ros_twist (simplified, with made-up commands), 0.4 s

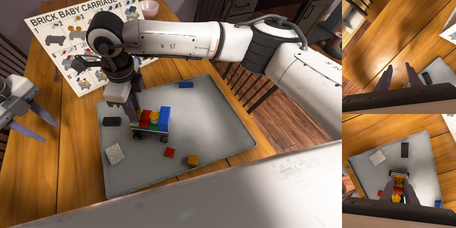R 435 28 870, 0 0 -100, 93 -37 0, 30. L 438 295 866, 0 0 -100, 85 -53 0, 44. Base. Head -14 57. Camera 138 -17 1289, 53 -13 -84, -24 -97 0

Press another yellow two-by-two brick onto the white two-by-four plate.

right_twist: {linear: {x: -0.002, y: 0.001, z: -0.006}, angular: {x: 0.00, y: 0.00, z: 0.00}}
right_gripper: {position: 0.000}
left_twist: {linear: {x: 0.000, y: 0.000, z: 0.000}, angular: {x: 0.00, y: 0.00, z: 0.00}}
left_gripper: {position: 0.044}
cmd_vel: {linear: {x: 0.000, y: 0.000}, angular: {z: 0.000}}
head: {pan: 0.00, tilt: 0.00}
